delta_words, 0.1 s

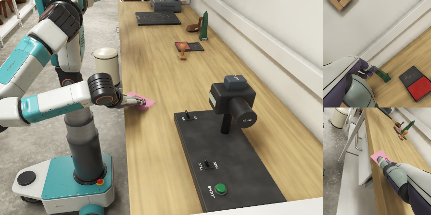R -129 565 717, 1 100 3, 40 -3 92, 26, tips 55 104 74, 27 141 91, 3 148 99, -18 141 93, -40 120 81. L 78 277 1418, 0 100 0, -99 0 -16, 93, tips 15 10 122, 21 -103 119, 4 -105 123, -13 -106 119, -28 -102 98. Camera 1431, 1 58 81, 100 -2 0

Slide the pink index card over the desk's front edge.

R left 16 down 3 near 4 tipnear 2 tipleft 1 close 4t500500500i500500500m503492508r500500500l500500500 L right 0
